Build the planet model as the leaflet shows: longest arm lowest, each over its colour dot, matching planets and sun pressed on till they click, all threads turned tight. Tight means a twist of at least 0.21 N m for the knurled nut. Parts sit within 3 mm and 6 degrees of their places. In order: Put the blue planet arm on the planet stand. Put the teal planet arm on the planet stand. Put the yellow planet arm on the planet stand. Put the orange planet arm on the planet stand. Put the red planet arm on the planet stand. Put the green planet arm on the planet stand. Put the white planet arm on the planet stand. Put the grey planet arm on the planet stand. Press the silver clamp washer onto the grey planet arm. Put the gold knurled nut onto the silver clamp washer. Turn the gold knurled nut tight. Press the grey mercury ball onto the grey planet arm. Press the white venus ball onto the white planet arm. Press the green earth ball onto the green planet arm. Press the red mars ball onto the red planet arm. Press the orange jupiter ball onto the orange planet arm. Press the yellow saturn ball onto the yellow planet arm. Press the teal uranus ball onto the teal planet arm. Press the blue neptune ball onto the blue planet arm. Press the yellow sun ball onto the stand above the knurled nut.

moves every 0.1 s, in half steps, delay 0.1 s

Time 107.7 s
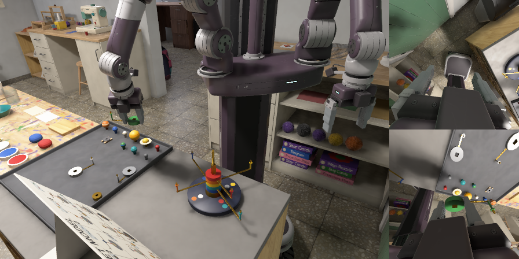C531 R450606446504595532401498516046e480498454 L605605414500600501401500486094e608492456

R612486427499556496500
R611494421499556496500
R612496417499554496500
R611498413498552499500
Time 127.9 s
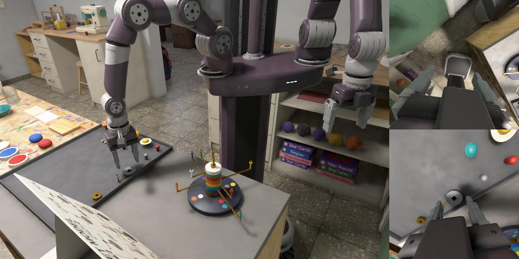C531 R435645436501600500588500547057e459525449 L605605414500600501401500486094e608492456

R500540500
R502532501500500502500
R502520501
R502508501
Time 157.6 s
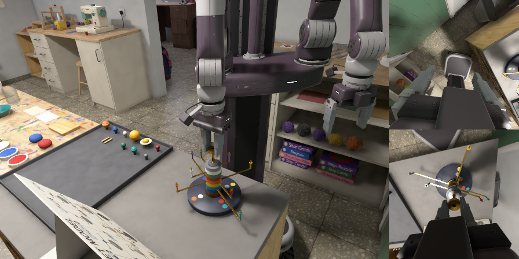C531 R509611402500600500580500439028e513496439 L605605414500600501401500486094e608492456

R504498501
R505498503
hold
R503498505
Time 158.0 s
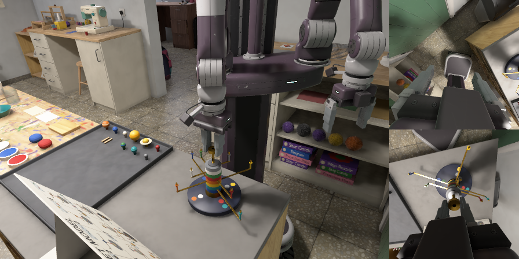C531 R509611403500600500579500439028e514496440 L605605414500600501401500486094e608492456

R501498506
hold
R499498506
R497498505
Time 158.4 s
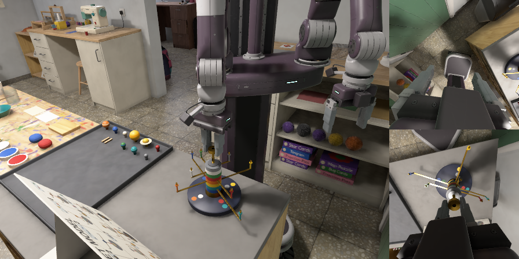C531 R509611403500600500580500439028e514496440 L605605414500600501401500486094e608492456

hold
R498498500
hold
R500498498
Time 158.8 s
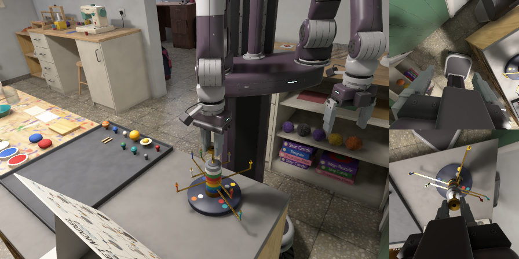C531 R509611403500600500580500439028e513496440 L606605414500600501401500486094e608492456

R502498500
R502498501
R503498503
hold
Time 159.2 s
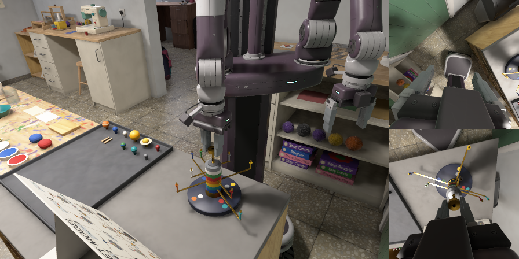C531 R509611403500600500580500439028e514496440 L605605414500600501401500486094e608492456

hold
hold
R500500502
R500504502
R500506502
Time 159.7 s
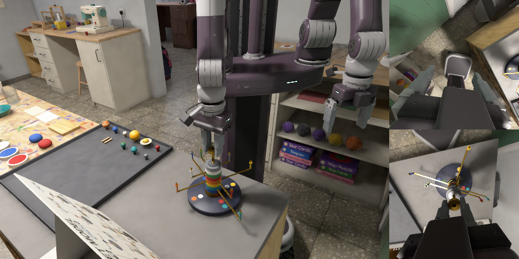C531 R509612403500600500580500439028e514496439 L605605414500600501401500486094e608492456

R500508502
R500508502
R500508502
R500508502
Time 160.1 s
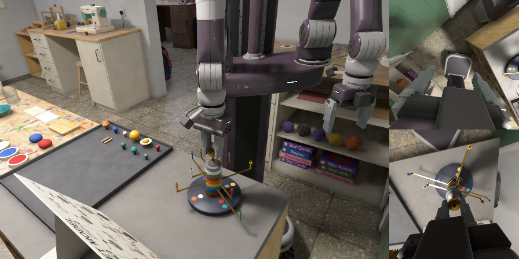C531 R509614403500600500580500439028e513497438 L605605414500600501401500486094e608492456

R500508502
R500508502
R500508502
R500508502
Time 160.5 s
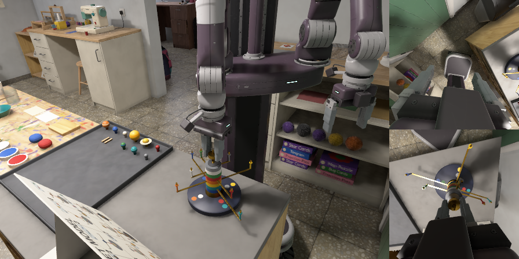C531 R509616403500600500580500439028e513499437 L605605414500600501401500486094e608492456

R500508502
R501508504
R501510504
R501510504
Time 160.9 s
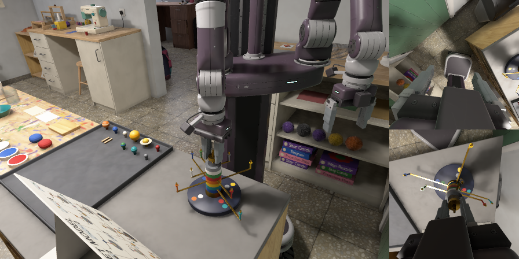C531 R509619403500600500580500439028e513500435 L605605414500600501401500486094e608492456

R500508502
R501506504
R500498502
hold
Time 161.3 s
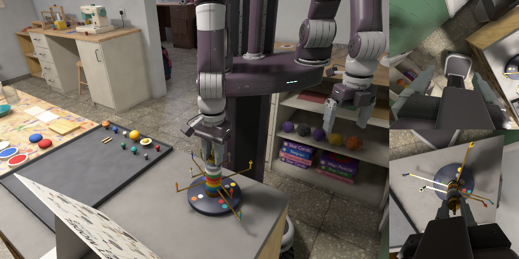C531 R509619403500600500580500439028e513501435 L605605414500600501401500486094e608492456

hold
hold
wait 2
R501498504500514500500
R500500502500534500500
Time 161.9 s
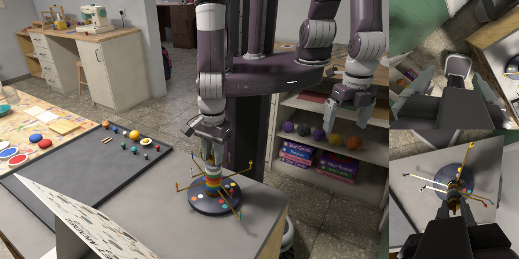C531 R509619403500600500579500439028e513501435 L605605414500600501401500486094e608492456

R500500502500570500500
R500500502500602500500
R500500502500618500500
R500500502500622500500
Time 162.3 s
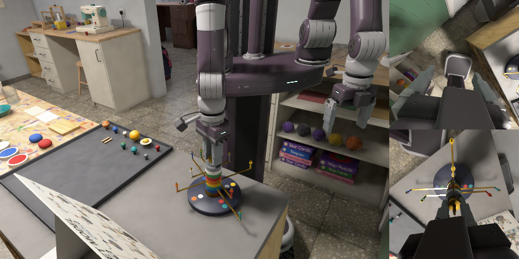C531 R509619403500600500533500406028e513501435 L605605414500600501401500486094e608492456

R500500502500624500500
R500500502500624500500
R500500502500624500500
R500500502500624500500
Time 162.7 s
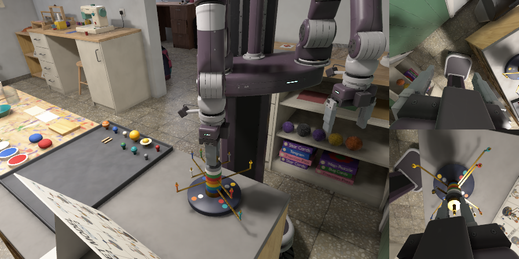C531 R509619403500600500448500415028e513501435 L605605414500600501401500486094e608492456

R500500502500624500500
R500500502500622500500
R500500502500624500500
R500500502500624500500
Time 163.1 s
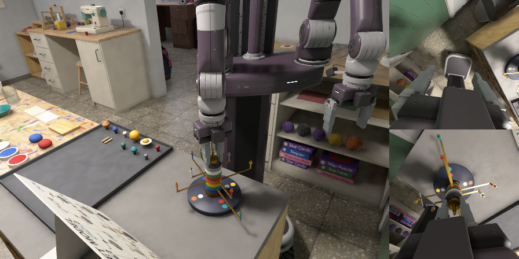C531 R509619403500600500401500487028e513501435 L606605414500600501401500486094e608492456

R500500502500624500500
R500500502500624500500
R500500502500624500500
R500500502500624500500
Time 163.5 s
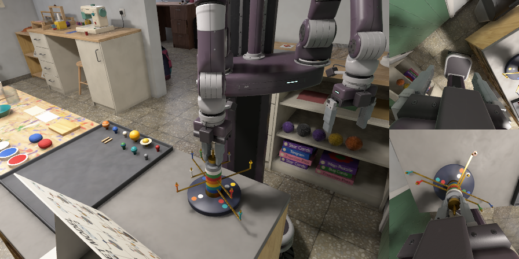C531 R509619403500600500428500570028e513501435 L606605414500600501401500486094e608492456

R500500502500624500500
R500500502500624500500
R500500502500622500500
R500500502500622500500
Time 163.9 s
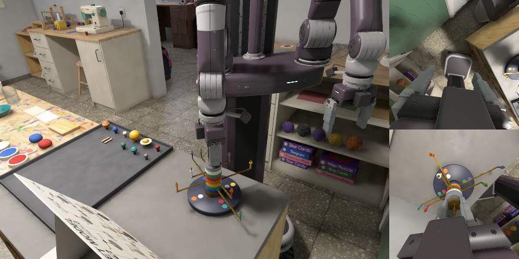C531 R509619403500600500510500600028e513501435 L605605414500600501401500486094e608492456

R500500502500624500500
R500500502500624500500
R500500502500624500500
R501500504500616500500
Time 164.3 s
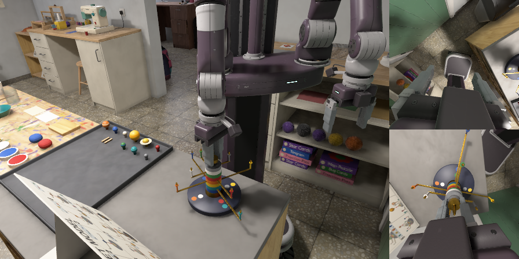C531 R509619403500600500584500555028e513501435 L605605414500600501401500486094e608492456

R501500504500574500500
hold
hold
hold
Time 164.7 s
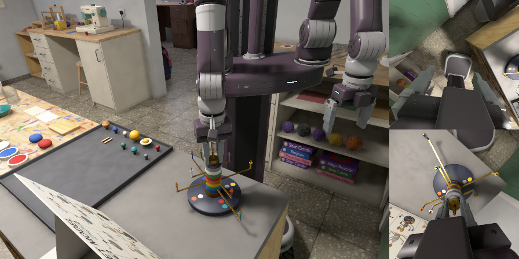C531 R509619403500600500599500514028e513501435 L605605414500600501401500486094e608492456

R501500504500486500510
R500498502500468500508
R500498502500432500500
R500498500500398500500
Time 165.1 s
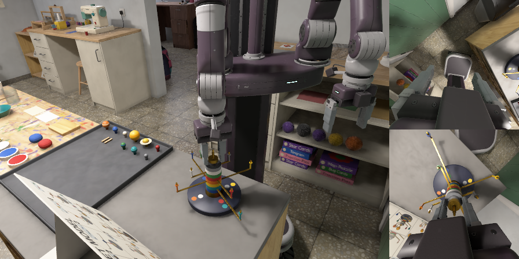C531 R509619403500600500596500529036e513501435 L605605414500600501401500486094e608492456

R500498502500380500500
R500498502500380500500
R500498502500380500500
R500498502500380500500
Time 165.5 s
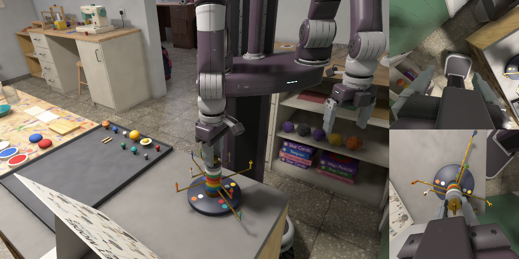C531 R509619403500600500542500591036e513501435 L605605414500600501401500486094e608492456

R500498502500378500500
R500498502500380500500
R500498502500380500500
R500498502500380500500
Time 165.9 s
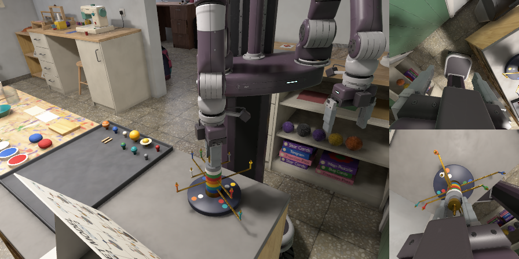C531 R509619403500600500457500590036e513501435 L605605414500600501401500486094e608492456

R500498502500380500500
R500498502500378500500
R500498502500380500500
R500498502500380500500
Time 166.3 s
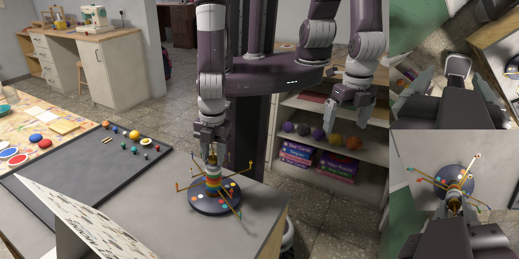C531 R509619403500600500403500524036e513501435 L605605414500600501401500486094e608492456

R500498502500380500500
R500498502500380500500
R500498502500380500500
R500498502500378500500
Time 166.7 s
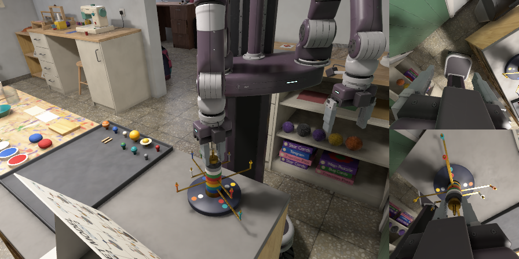C531 R509619403500600500419500442036e513501435 L605605414500600501401500486094e608492456

R500498502500378500500
R500500502500380500500
R500500502498380500500
R500498502498380500500
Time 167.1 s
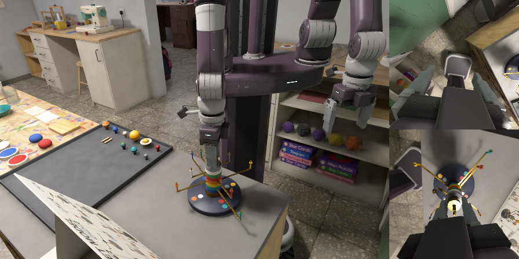C531 R509620403500600500493500400036e513501435 L605605414500600501401500486094e608492456

R500496502500380500500
R500498502500380500500
R500498502500380500500
R500498502500388500500
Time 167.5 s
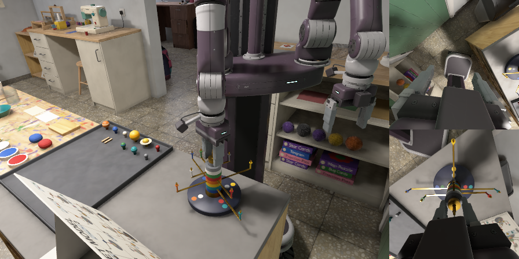C531 R509619403500600500572500430036e513501435 L605605414500600501401500486094e608492456

R500498502498428500500
R500498502498472500500
hold
hold
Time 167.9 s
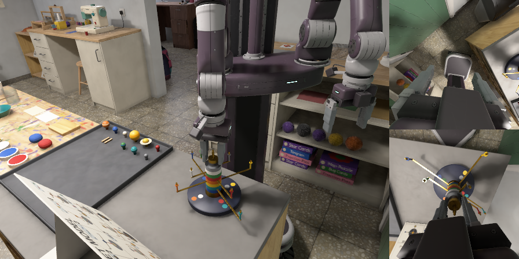C531 R509619403500600500595500467036e513501435 L605605414500600501401500486094e608492456

hold
hold
R500500502
R499500502
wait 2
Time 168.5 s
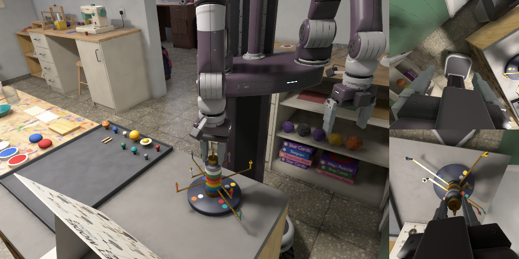C531 R509620403500600500594500467036e513501435 L605605414500600501401500486094e608492456

hold
R500498502500514500463
R500498502500532500500
R500498502500568500500
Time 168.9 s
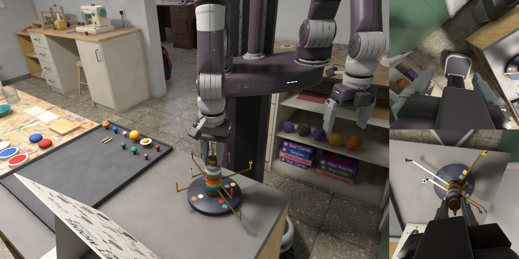C531 R509620402500600500590500457028e513501435 L606605414500600501401500486094e608492456

R499498504500600500500
R501498504500618500500
R501498504500620500500
R500498502500620500500
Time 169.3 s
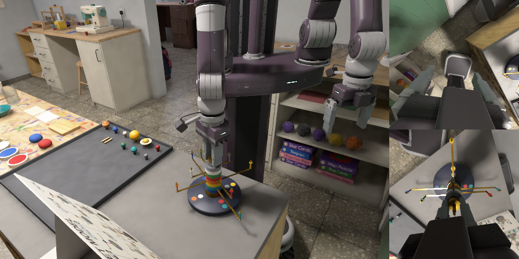C531 R509620403500600500533500406028e513501435 L605605414500600501401500486094e608492456

R500498502500620500500
R500498502500620500500
R500498502500620500500
R500498502500622500500
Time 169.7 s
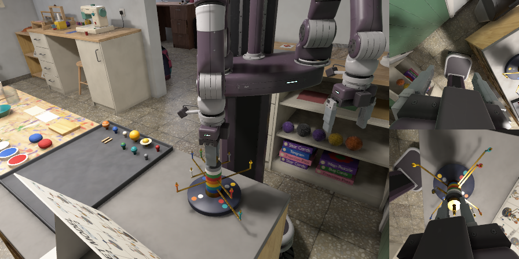C531 R509620403500600500450500414028e513501435 L605605414500600501401500486094e608492456

R500498500500622500500
R500498500500620500500
R500498500500620500500
R500498500500620500500
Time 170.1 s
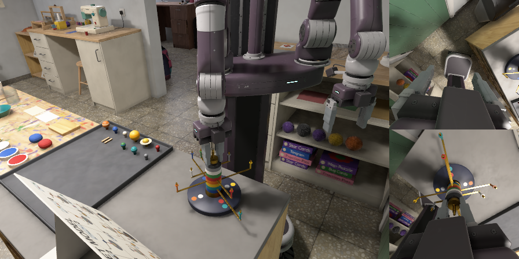C531 R509620403500600500401500483028e513501435 L606605414500600501401500486094e608492456

R498498500498622500500
R498498500498622500500
R498498500500620500500
R498498500500620500500
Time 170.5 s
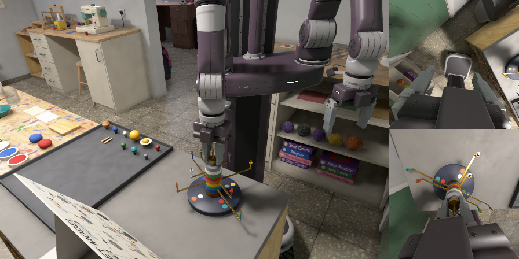C531 R510620403500600500424500565028e513501435 L606605414500600501401500486094e608492456

R498498500500620500500
R496498501500622502500
R496498501500620502500
R496498501500620500500
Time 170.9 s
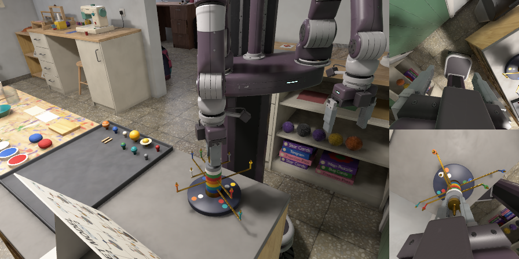C531 R510620403500600500501500600028e513501435 L606605414500600501401500486094e608492456

R496498501500620500500
R497498503500620500500
R497498503500620502500
R497498503500620502500
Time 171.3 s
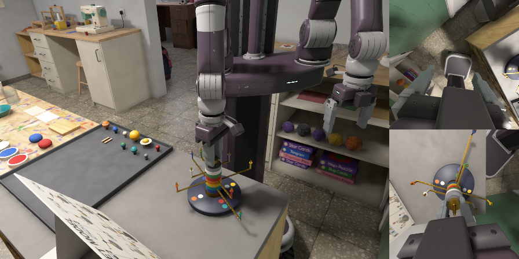C531 R510620402500600500577500564028e513501435 L606605414500600501401500486094e608492456

R497498503500614500500
R497498503500572500500
R497498505500528500500
hold
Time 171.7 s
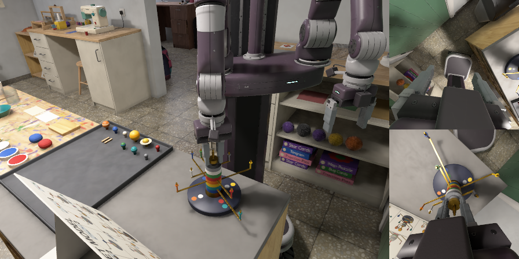C531 R509620402500600500599500514028e513501435 L606605414500600501401500486094e608492456

hold
R499498502500500500500
hold
hold
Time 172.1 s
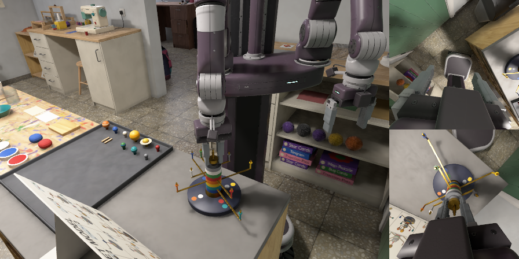C531 R509620402500600500599500513028e513501435 L606605414500600501401500486094e608492456

hold
R500498502500500500500
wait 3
R500498502500496500510
R499498502500484500508
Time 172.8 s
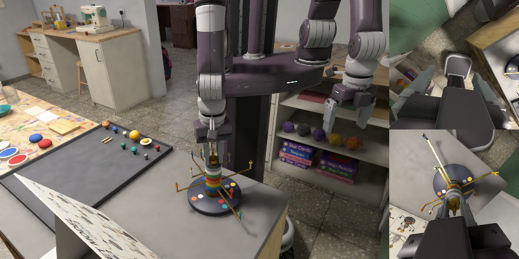C531 R509620402500600500599500513028e513501435 L605605414500600501401500486094e608492456

R499498502500466500500
R499498504500430500500
R499498502500398500500
R499498502500382500500
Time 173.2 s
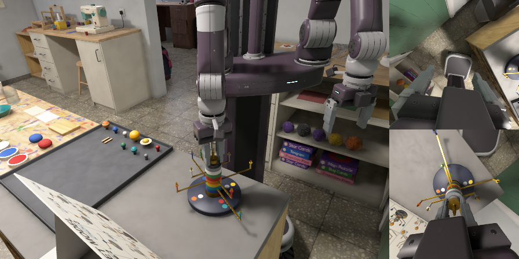C531 R509620403500600500588500548036e513501435 L606605414500600501401500486094e608492456

R500498502500380500500
R502498501500380500500
R502498501500380500500
R501498504500380500500
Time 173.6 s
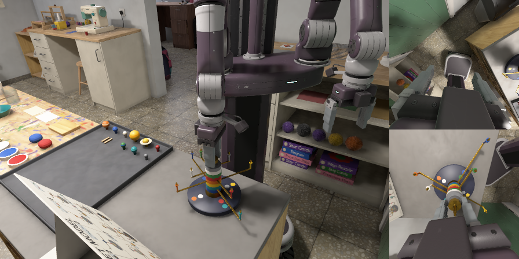C531 R509620402500600500521500598036e513501435 L605605414500600501401500486094e608492456

R499498504500380500500
R500498502500380500500
R500500502500378500500
R500500502500378500500
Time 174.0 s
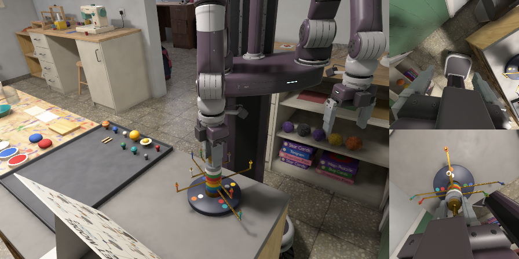C531 R509620403500600500439500579036e513501435 L605605414500600501401500486094e608492456

R500498502500380500500
R500498502500380500500
R500498502500380500500
R500498502500380500500
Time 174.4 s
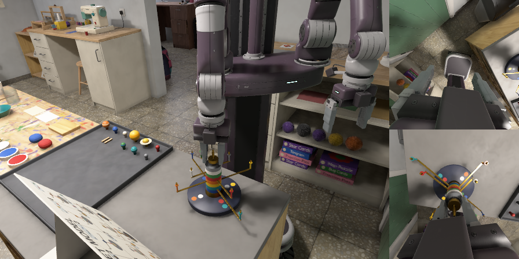C531 R509620403500600500400500503036e513501435 L605605414500600501401500486094e608492456

R500498502500380500500
R500498502500380500500
R500498502500378500500
R500498502500380500500
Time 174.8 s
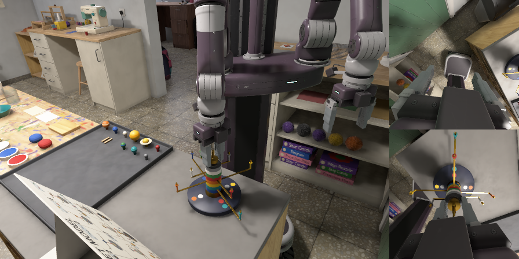C531 R509620403500600500433500426036e513502435 L605605414500600501401500486094e608492456

R500498502498380500500
R500498502498380500500
R500498502500378500500
R500498502500380500500
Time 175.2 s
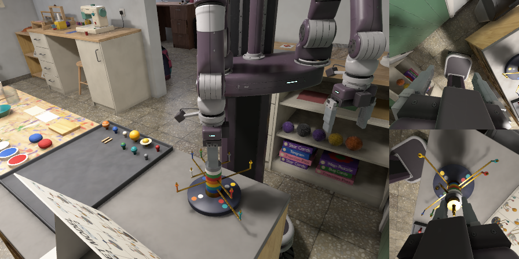C531 R509620403500600500514500401036e513501435 L605605414500600501401500486094e608492456

R500498502500380500500
R500498502500380500500
R500498502500388500500
R500498502500428500500
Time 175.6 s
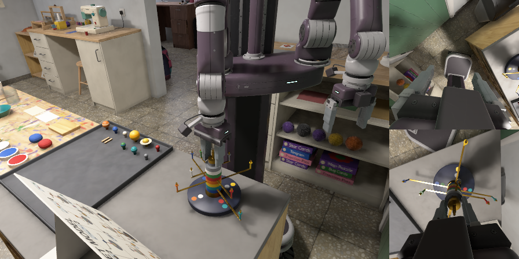C531 R509620402500600500585500447036e513502435 L605605414500600501401500486094e608492456

hold
hold
hold
R500498502498514499463
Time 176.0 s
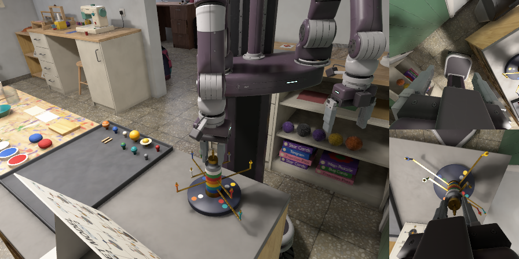C531 R509620402500600500594501466036e513501435 L605605414500600501401500486094e608492456

R500498502498532499500
R501500504500568500500
R501500504502600500500
R500500502500618500500
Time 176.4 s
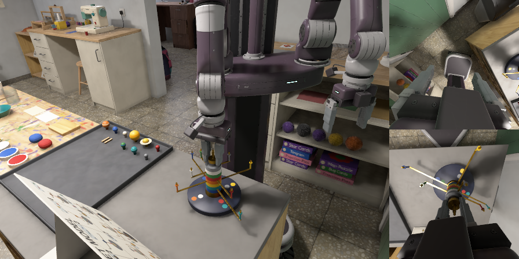C531 R509620402500600500583500444027e513501435 L605605414500600501401500486094e608492456

R500500502500622500500
R500500502500622500500
R500500502500620500500
R500500502502620500500
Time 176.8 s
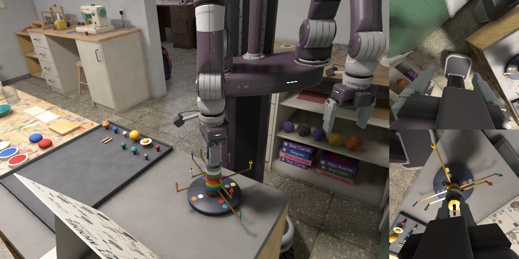C531 R509620403500600500501500400027e513501435 L605605414500600501401500486094e608492456

R502500501502620500500
R502500500502620500500
R500500500500620500500
R500500500500620500500
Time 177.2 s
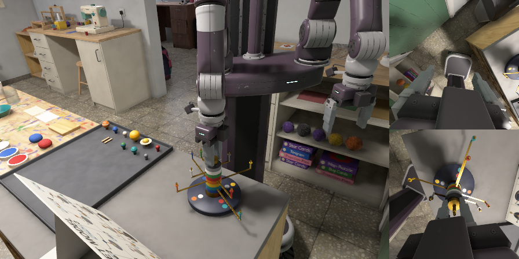C531 R509620403500600500424500435027e513501435 L605605414500600501401500486094e608492456

R500500500500620500500
R500500500500620500500
R500500500500620500500
R500500500500622500500
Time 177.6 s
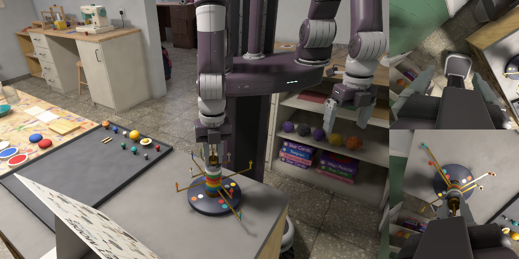C531 R509620403500600500401500516027e513501435 L606605414500600501401500486094e608492456

R500500500500622500500
R498500500500620500500
R498500500500620500500
R498500500500620500500
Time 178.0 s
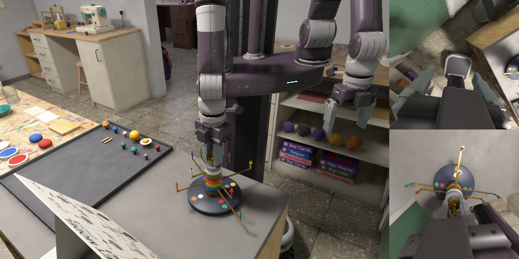C531 R510620403500600500449500586027e513502435 L606605414500600501401500486094e608492456

R498500500500620500500
R498500500500620500500
R498500500500622500500
R498500500500622500500
